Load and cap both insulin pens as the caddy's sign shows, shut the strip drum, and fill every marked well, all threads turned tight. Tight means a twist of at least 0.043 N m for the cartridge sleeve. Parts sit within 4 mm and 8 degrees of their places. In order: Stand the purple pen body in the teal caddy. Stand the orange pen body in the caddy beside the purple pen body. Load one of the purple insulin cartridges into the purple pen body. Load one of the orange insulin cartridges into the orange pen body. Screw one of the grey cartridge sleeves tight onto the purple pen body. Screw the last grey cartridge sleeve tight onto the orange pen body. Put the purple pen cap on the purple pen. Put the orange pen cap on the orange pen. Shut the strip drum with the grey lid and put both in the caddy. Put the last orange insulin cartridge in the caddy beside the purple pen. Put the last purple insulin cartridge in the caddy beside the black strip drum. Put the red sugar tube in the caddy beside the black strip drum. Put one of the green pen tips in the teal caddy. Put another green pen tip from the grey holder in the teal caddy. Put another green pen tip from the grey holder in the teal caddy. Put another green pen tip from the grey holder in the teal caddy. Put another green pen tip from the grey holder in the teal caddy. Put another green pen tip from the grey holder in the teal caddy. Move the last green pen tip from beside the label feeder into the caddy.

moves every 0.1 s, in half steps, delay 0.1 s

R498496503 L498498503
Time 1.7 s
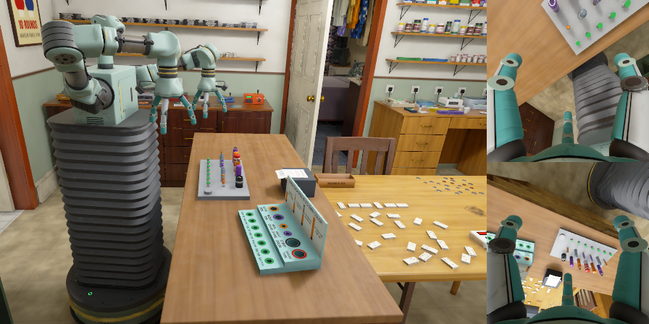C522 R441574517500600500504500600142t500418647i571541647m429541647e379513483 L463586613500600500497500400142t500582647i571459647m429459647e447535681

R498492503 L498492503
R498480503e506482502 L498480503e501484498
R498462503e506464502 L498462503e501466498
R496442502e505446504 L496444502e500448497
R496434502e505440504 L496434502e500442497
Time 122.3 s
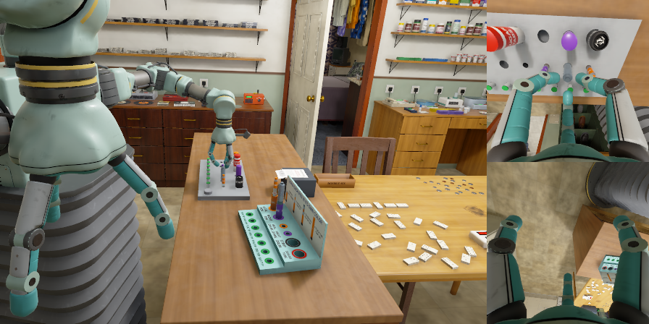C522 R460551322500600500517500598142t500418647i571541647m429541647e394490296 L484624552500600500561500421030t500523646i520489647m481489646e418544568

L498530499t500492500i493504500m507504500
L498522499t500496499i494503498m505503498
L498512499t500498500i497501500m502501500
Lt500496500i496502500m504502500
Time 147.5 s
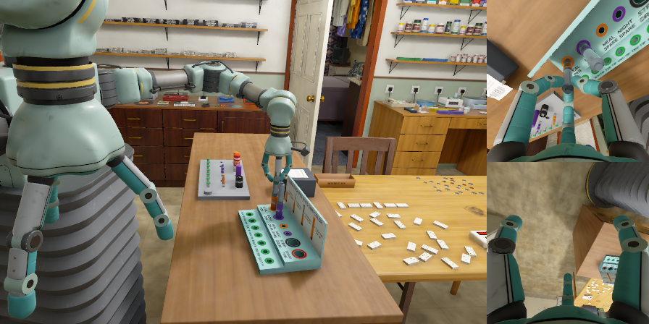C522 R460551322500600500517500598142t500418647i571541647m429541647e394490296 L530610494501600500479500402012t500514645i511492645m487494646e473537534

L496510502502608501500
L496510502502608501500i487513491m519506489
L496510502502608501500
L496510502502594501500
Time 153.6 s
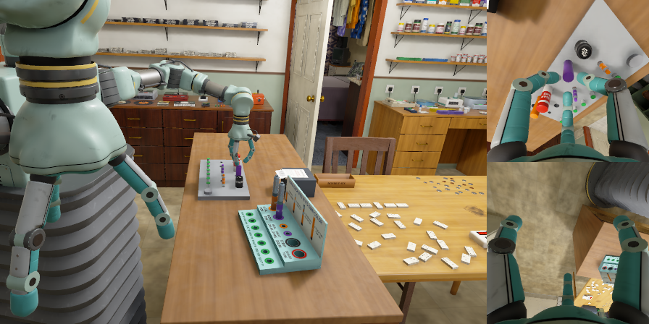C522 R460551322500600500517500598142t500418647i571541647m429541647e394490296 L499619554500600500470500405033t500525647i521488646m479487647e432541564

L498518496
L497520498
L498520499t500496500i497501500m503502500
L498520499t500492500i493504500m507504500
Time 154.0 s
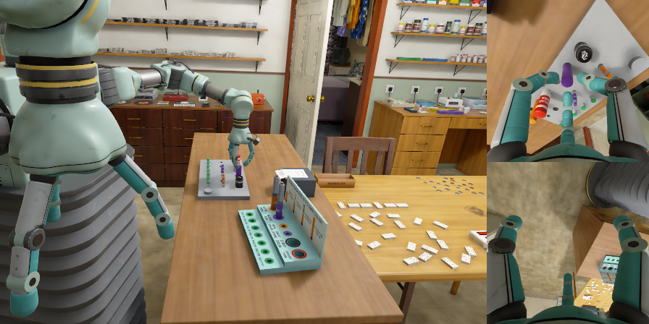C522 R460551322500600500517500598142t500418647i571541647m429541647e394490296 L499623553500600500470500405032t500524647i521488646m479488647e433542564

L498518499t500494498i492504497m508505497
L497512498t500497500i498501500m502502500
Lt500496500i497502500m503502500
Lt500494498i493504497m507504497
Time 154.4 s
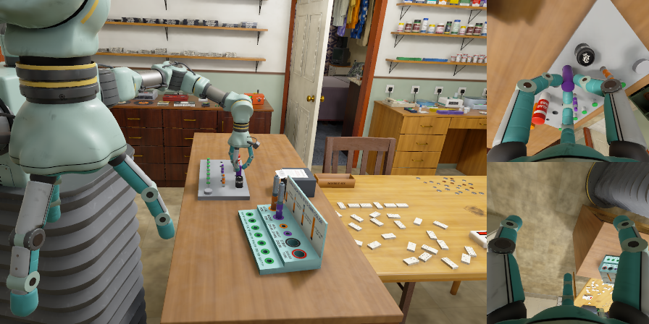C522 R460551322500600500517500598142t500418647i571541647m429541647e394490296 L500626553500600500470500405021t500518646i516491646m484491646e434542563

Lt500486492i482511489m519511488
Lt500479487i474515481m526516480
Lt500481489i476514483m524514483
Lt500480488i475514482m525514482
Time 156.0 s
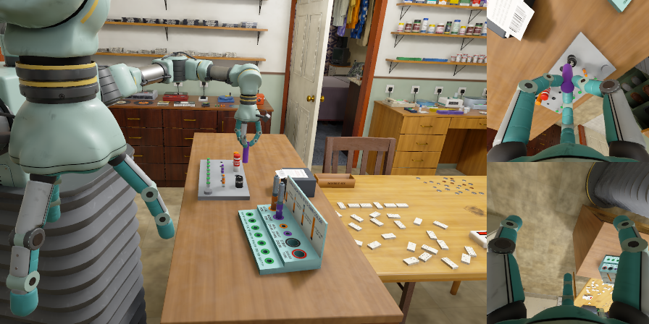C522 R460551322500600500517500598142t500418647i571541647m429541647e394490296 L506596539500600500476500403015t500515645i514492645m487492644e438535562

L552448380500488500500
L551452377500486500500t500481489i475516481m524514483
L553452379500488500500
L551458377500488500500
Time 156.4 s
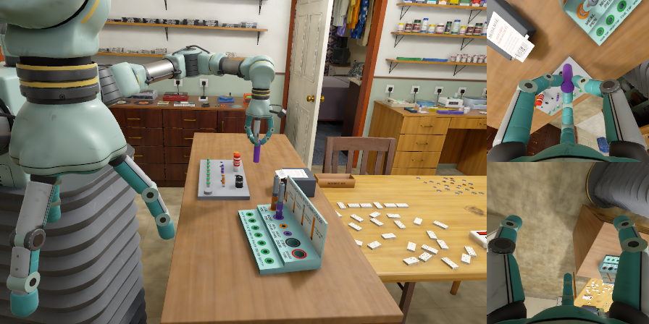C522 R460551322500600500517500598142t500418647i571541647m429541647e394490296 L517586516500600501484501401015t500515645i514492645m487492644e455527550

L553462379500488500500
L552476380498486499500
L551486385498488499500
L544500397498488499500
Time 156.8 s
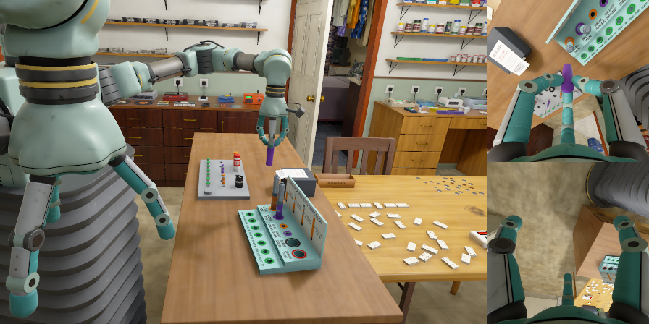C522 R460551322500600500517500598142t500418647i571541647m429541647e394490296 L526582495500600500491500400015t500515645i514492645m487492644e469523536

L537506412
L527514434500494500500
L518514455500496500500
L509510476
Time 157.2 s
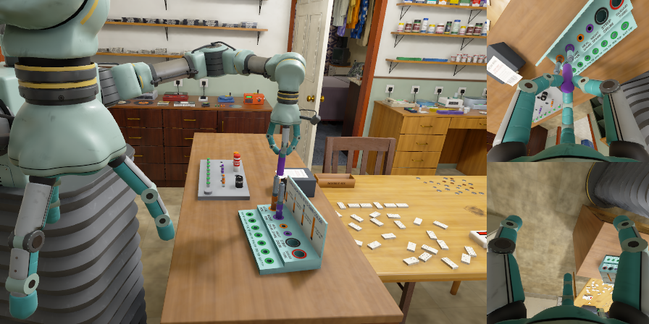C522 R460551322500600500517500598142t500418647i571541647m429541647e394490296 L532584482499600501496501400015t500515645i514492645m487492644e477524525

L502504491498498499500
hold
hold
hold
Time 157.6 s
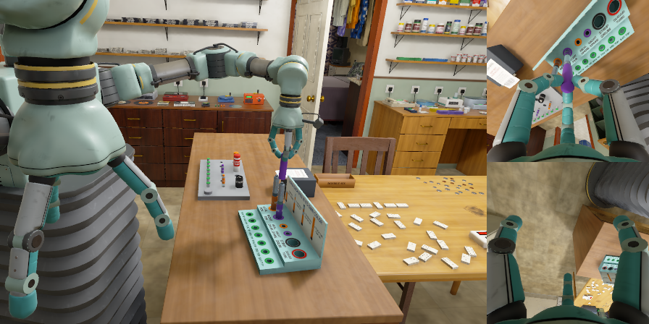C522 R460551322500600500517500598142t500418647i571541647m429541647e394490296 L533585480500600500497500400015t500515645i514492645m487492644e478524525

hold
hold
L499498502
L498498503
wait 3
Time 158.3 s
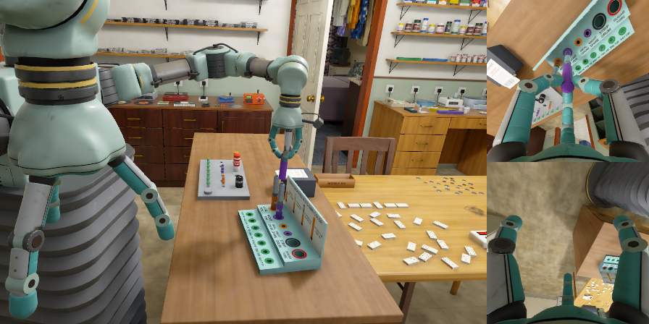C522 R460551322500600500517500598142t500418647i571541647m429541647e394490296 L533585481500600500497500400015t500515645i514492645m487492644e477524525

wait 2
L497504500498500496500
L496510502497500495500i474517480
L496516502497500495500
L496518502
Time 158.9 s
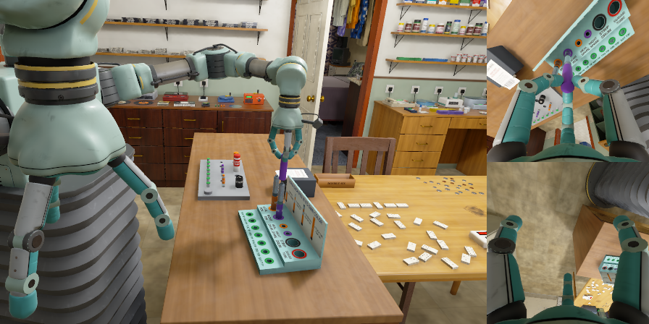C522 R460551322500600500517500598142t500418647i571541647m429541647e394490296 L533586481502600499497499400015t500516645i514492645m487492644e477526526

L496526502
L496534502
L497546500
L497554500
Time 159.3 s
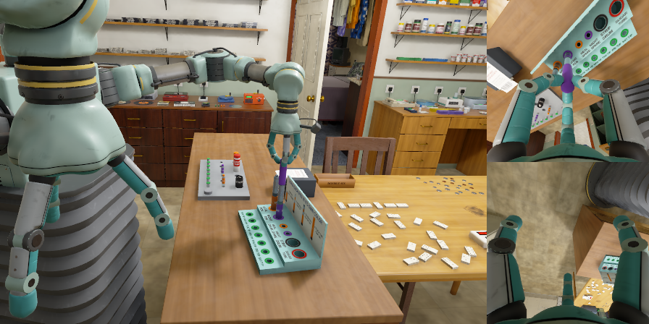C522 R460551322500600500517500598142t500418647i571541647m429541647e394490296 L533590481502600498496498400015t500516645i514492645m487492644e477528527

L499552502
L499546502
L499536502
L497528500i474516480m523515484
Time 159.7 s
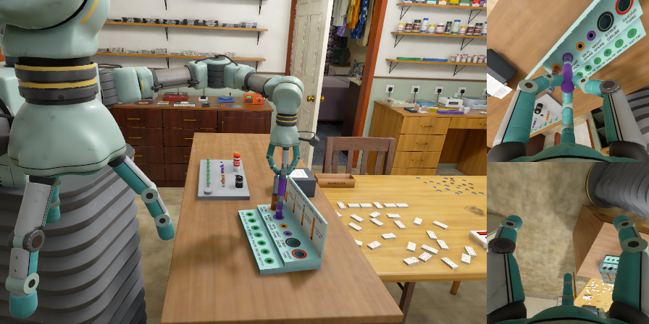C522 R460551322500600500517500598142t500418647i571541647m429541647e394490296 L533600481502600498497499400015t500516645i514492645m487492644e478534527

L497518500
L497510500
L497504500
hold
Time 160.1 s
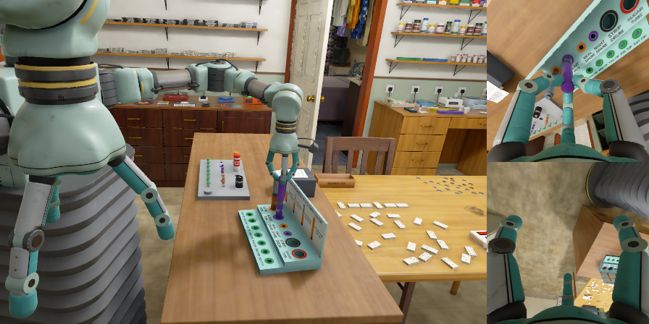C522 R460551322500600500517500598142t500418647i571541647m429541647e394490296 L533604481502600498496498400015t500516645i514492644m487493644e478535527

hold
L496504502
L496508502
L496512502
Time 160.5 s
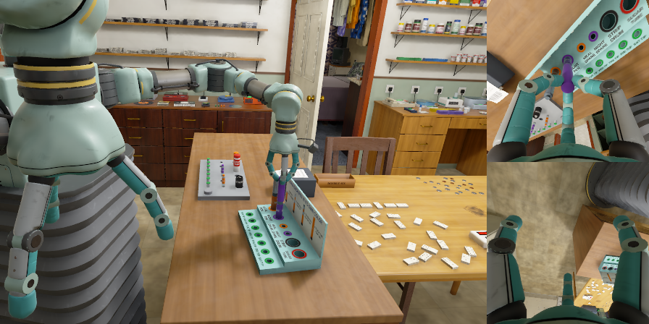C522 R460551322500600500517500598142t500418647i571541647m429541647e394490296 L533604481502600498497498400015t500516645i514492644m487493644e478536527

L499512502
L497512500
L497512500
L497512500
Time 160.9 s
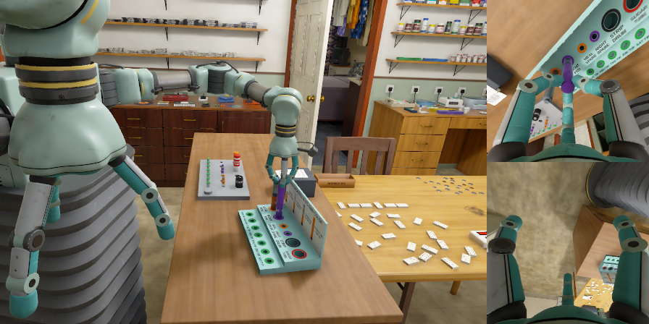C522 R460551322500600500517500598142t500418647i571541647m429541647e394490296 L533606481503600498497498400015t500516645i514492644m487493644e478537527

L497516500
L498520503
L498524503
L498528506
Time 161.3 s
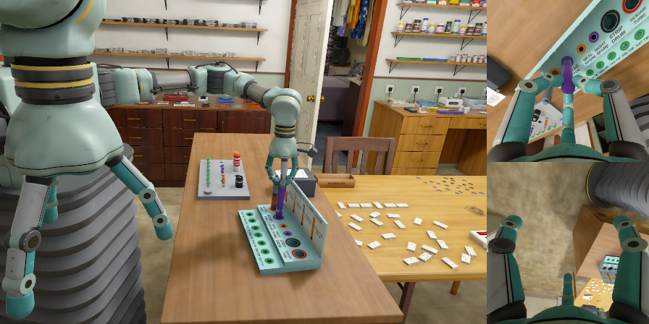C522 R459551322500600500517500598142t500418647i571541647m429541647e394490296 L533607480503600498497498400015t500516645i513493644m486493644e478537527

L500500503500500500500t500480488i475514483m525514482
L499496504
hold
hold
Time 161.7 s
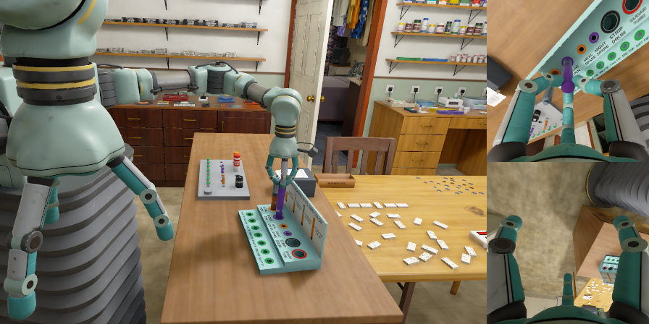C522 R460551322500600500517500598142t500418647i571541647m429541647e394490296 L533607480503600498496498400015t500516645i514492644m487493644e478537527

hold
hold
hold
hold
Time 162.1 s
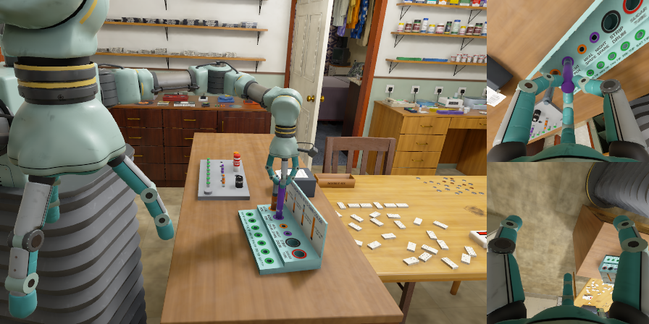C522 R460551322500600500517500598142t500418647i571541647m429541647e394490296 L533607480503600498497498400015t500516645i514492644m487493644e478537527

L496500502502502501500t500484492i480512487m519511488
L496498502t500495498i493504497m507504497
Lt500501500i501500500m499500500
Lt500502500i502499500m499499500
L496494502
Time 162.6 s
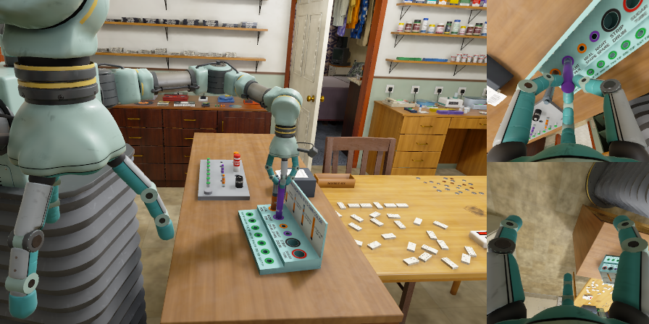C522 R460551322500600500517500598142t500418647i571541647m429541647e394490296 L533607481503600499496499400019t500518645i515491645m485492645e478537527

L497488500
L499474502
L499460502t500502500i501499500m498499500
L497440508
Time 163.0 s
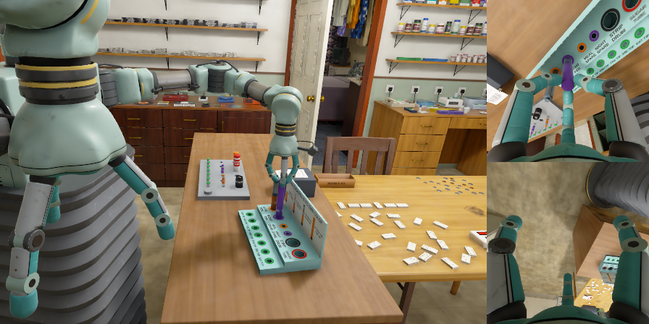C522 R460551322500600500517500598142t500418647i571541647m429541647e394490296 L533604481503600499496499400021t500519645i516491645m485492644e478535527

L490428515500498500500t500503500i502499500m497498500
L487420533500492500500t500503501i503498501m496497501
L480424551500486500500t500503501i504498501
L473440576500480500500t500503501m497498502
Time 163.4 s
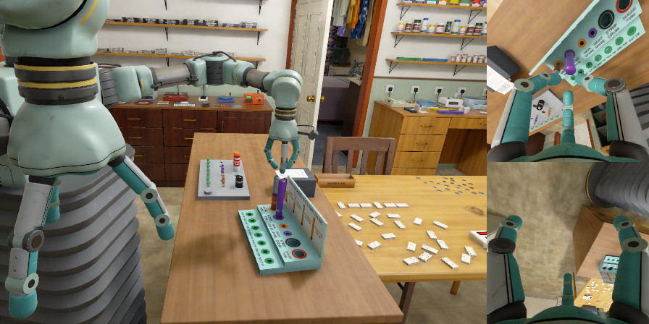C522 R460551322500600500517500598142t500418647i571541647m429541647e394490296 L531591485503600499499499400029t500523646i519489645m481489645e474529531

L467462594502478501500i502499501
L460488611500474503500
L457508622500470503500m499499500
L455520628500468500500
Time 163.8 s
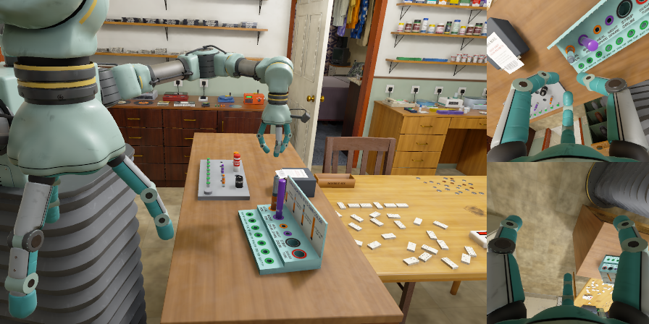C522 R460551322500600500517500598142t500418647i571541647m429541647e394490296 L525587503502600499514499401033t500525646i521488646m479488647e465528542

L454526629502466501500
L454528629502468501500
L454528629502468501500
L454528629502468501500
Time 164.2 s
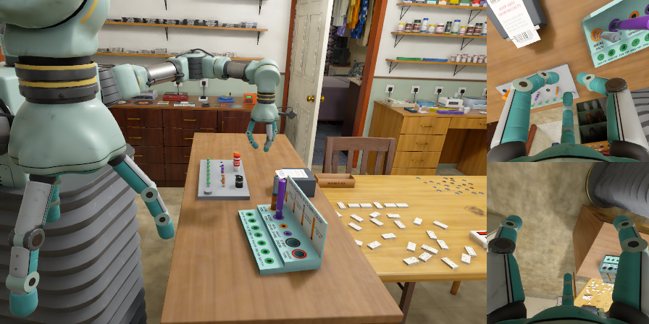C522 R460551322500600500517500598142t500418647i571541647m429541647e394490296 L518592525502600500533499406034t500525646i521488646m478487646e452532553

L454528629502468501500
L454528629502468501500
L455528628502468501500
L455526628500466500500
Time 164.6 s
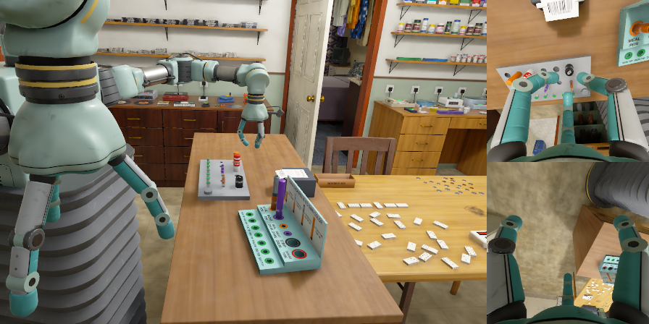C522 R460551322500600500517500598142t500418647i571541647m429541647e394490296 L510598548501600501551500414034t500525646i521488646m478487646e440536560

L455526628500466500500
L455528628500468500500
L455532625502470501500
L457540619502470501500
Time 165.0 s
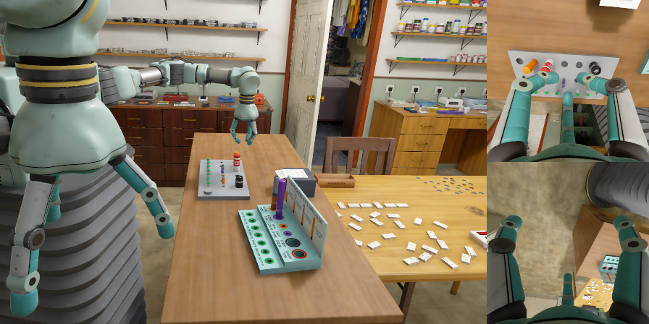C522 R460551322500600500517500598142t500418647i571541647m429541647e394490296 L503603570500600500567500425034t500525646i521488646m478487646e432539564

L460548609502472501500
L465550592502476501500
L473548573500482500500
L480542551500486500500
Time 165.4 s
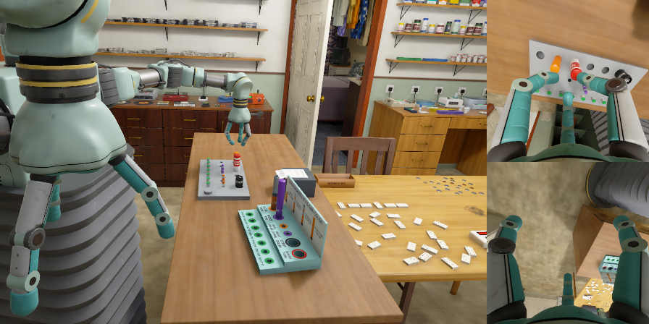C522 R460551322500600500517500598142t500418647i571541647m429541647e394490296 L497612587499600500577501436034t500525646i521488646m478487646e431542564

L487536533
L492522517
L493508505503498500500
hold
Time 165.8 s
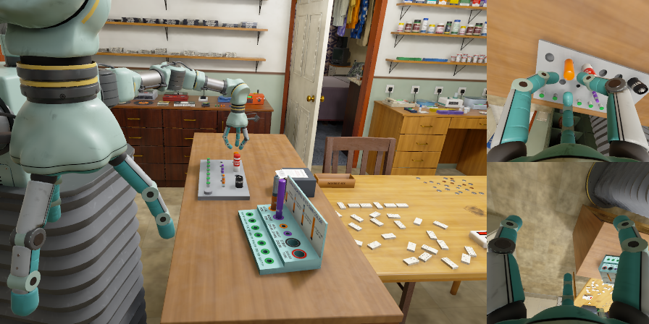C522 R460551322500600500517500598142t500418647i571541647m429541647e394490296 L496617592499600500579501439034t500525646i521488646m478487646e433543564

L497496498
hold
hold
hold
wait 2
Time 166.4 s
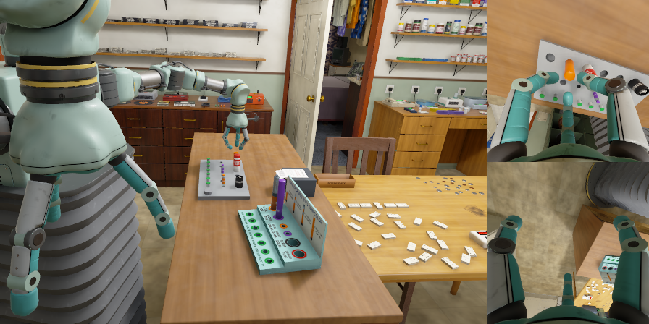C522 R460551322500600500517500598142t500418647i571541647m429541647e394490296 L496617592499600501580501440034t500525646i521488646m478487646e433543564

hold
hold
L497494495
hold
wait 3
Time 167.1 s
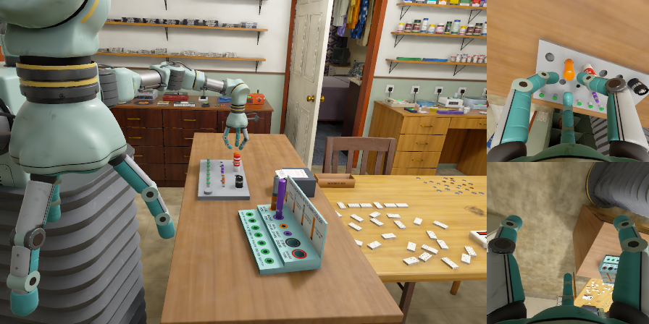C522 R460551322500600500517500598142t500418647i571541647m429541647e394490296 L496617591499600501580501440034t500525646i521488646m478487646e432543564

L498502496498500499500
L499510492497500498500
L499518492
L499522494
L500524497
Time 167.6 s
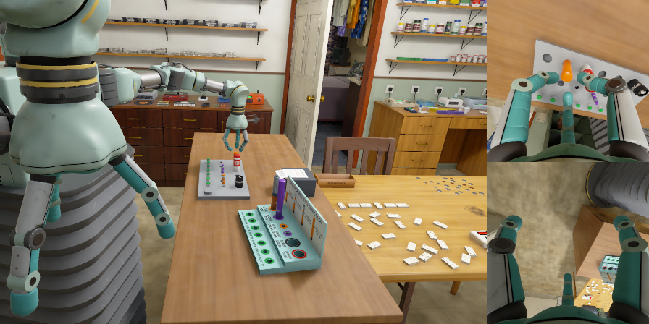C522 R460551322500600500517500598142t500418647i571541647m429541647e394490296 L496620591500600500580500440034t500525646i521488646m478487646e432543564

L498524499t500497500i497502500m503502500
L498524499t500490500i491505500m509505500
L497522498t500495498i493504497m507504497
L497514498t500499500i498501500m502501500
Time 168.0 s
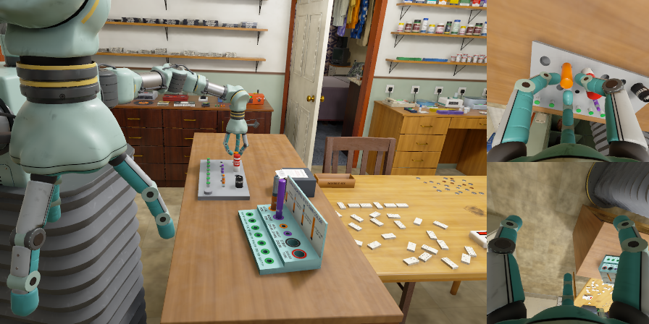C522 R460551322500600500517500598142t500418647i571541647m429541647e394490296 L496625591500600500580500440020t500518646i515491646m484491646e434545563

Lt500499500i499501500m501501500
Lt500489496i488507494m512507494
Lt500480490i476514485m524514485
Lt500477487i472516480m528516480
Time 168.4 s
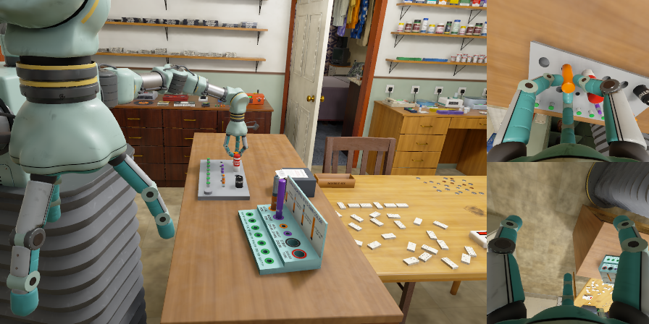C522 R460551322500600500517500598142t500418647i571541647m429541647e394490296 L496626591500600500580500440016t500516645i513492645m486492645e434545563

Li474515481
hold
L498494499i475514482m526516481
L498482499
L498464499
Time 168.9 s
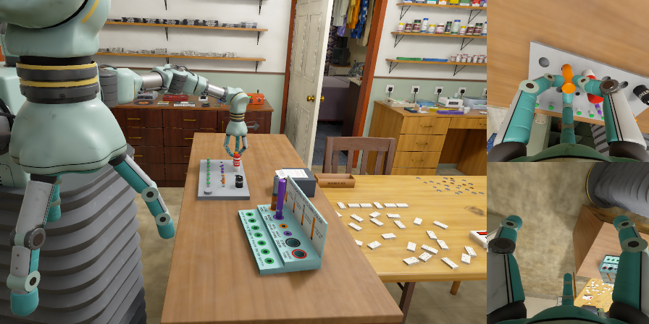C522 R460551322500600500517500598142t500418647i571541647m429541647e394490296 L496626591500600500580500440015t500516645i513493645m486492645e434545563

L497442498
L497422498
L498400493
L500386487
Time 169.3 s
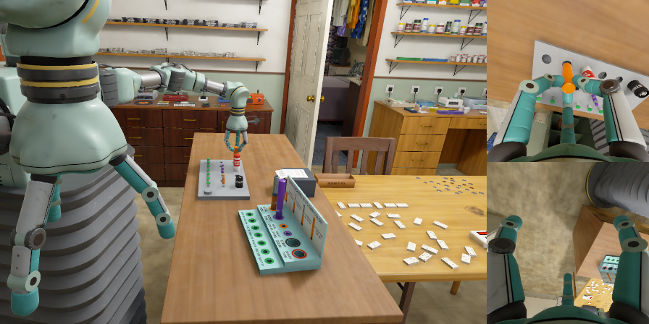C522 R460551322500600500517500598142t500418647i571541647m429541647e394490296 L496616590500600500580499440015t500516645i513493645m486492645e431542564

L506386474500502500500
L512394456
L521412435499504502500
L526430416499504502500e517478491
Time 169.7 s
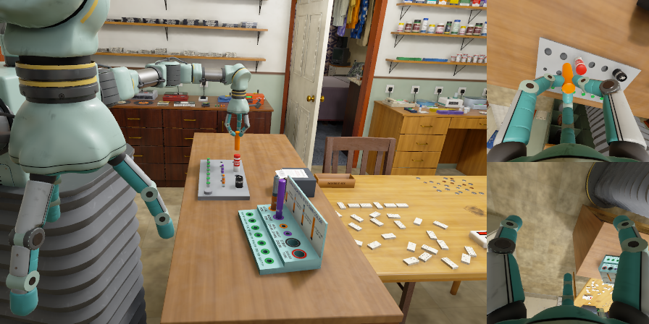C522 R460551322500600500517500598142t500418647i571541647m429541647e394490296 L497600587501600500579499439015t500516645i513493645m486492645e429540565

L534450399500506500500e524478489
L537462386500506500500
L539472380500506500500
L539476377500506500500
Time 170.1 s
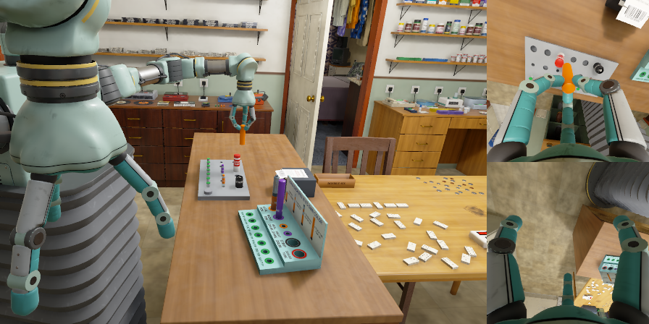C522 R460551322500600500517500598142t500418647i571541647m429541647e394490296 L504590569500600500577499436015t500516645i513493645m486492645e434536563

L540478376500506500500
L540480376500506500500
L540480376499506502500
L539480377499506502500
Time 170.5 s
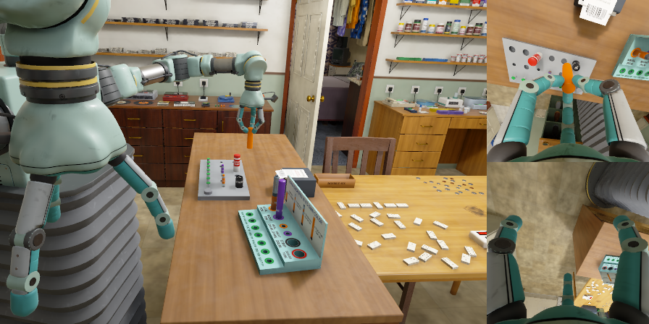C522 R460551322500600500517500598142t500418647i571541647m429541647e394490296 L511586548500600500575500434015t500516645i513493645m486492645e443533559

L539480377498506499500
L539480377498506499500
L539480377498506499500m525517481
L540480379500508500500
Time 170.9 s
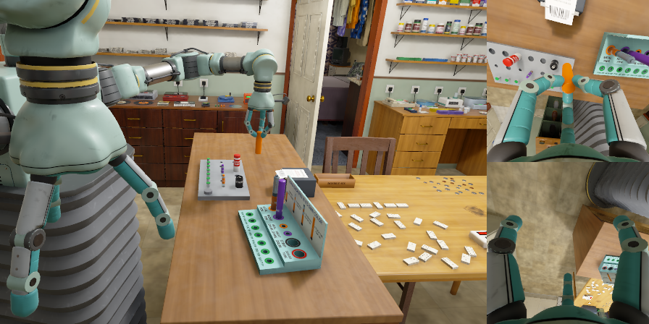C522 R460551322500600500517500598142t500418647i571541647m429541647e394490296 L518583527500600500572500431015t500516645i513493645m486492645e454530552

L539488380
L539494383500506500500
L534500396498506499500
L528504413
